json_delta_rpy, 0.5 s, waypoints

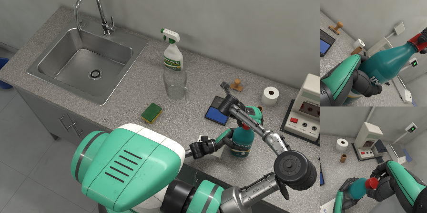R 453 -201 260, -1 0 -100, 62 -78 -1, 32, tips 15 19 124, 21 66 125, 4 66 126, -12 60 122, -28 61 109. L 454 -219 110, 14 -99 0, -99 -14 -1, 56, tips 15 -10 124, 21 -81 125, 4 -81 126, -12 -83 122, -28 -95 107. Camera -247 -284 1464, 43 31 -85, 47 -88 -8

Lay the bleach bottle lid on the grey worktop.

{"right": {"position": {"x": 0.0, "y": 0.9, "z": -1.0}, "rotation": {"roll": 0.0, "pitch": 0.0, "yaw": 6.0}, "grip": 0.13, "thumb": {"thumb_x": 2.3, "thumb_y": 29.8, "thumb_z": -7.2}, "index": {"index_x": -0.5, "index_y": -14.2, "index_z": -4.5}, "middle": {"middle_x": 0.7, "middle_y": -9.6, "middle_z": -3.2}, "ring": {"ring_x": 0.0, "ring_y": 0.6, "ring_z": 0.0}, "little": {"little_x": 0.2, "little_y": 0.6, "little_z": 0.0}}, "left": {"position": {"x": 0.0, "y": 0.3, "z": -0.3}, "rotation": {"roll": 0.0, "pitch": -0.1, "yaw": 0.2}, "grip": 0.43, "thumb": {"thumb_x": -0.2, "thumb_y": -43.1, "thumb_z": -11.9}, "index": {"index_x": -1.0, "index_y": 24.3, "index_z": -4.1}, "middle": {"middle_x": 0.3, "middle_y": 12.0, "middle_z": -2.6}, "ring": {"ring_x": 0.2, "ring_y": 6.3, "ring_z": -1.2}, "little": {"little_x": 0.7, "little_y": 0.3, "little_z": 0.4}}}
